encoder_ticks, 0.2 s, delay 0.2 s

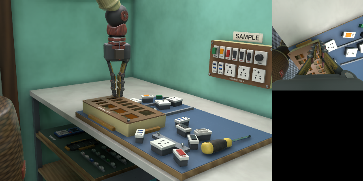R joints -32 17 33 89 0 39 119, 514 309 82, 1 1 -100, 100 5 1, 7. Torso joints 218. Camera 304 -818 380, 24 94 -25, 97 -24 2
1680,2245,2428,3061,2051,2494,3406,7,218

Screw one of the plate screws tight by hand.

1676,2240,2430,3067,2051,2492,3928,15,218
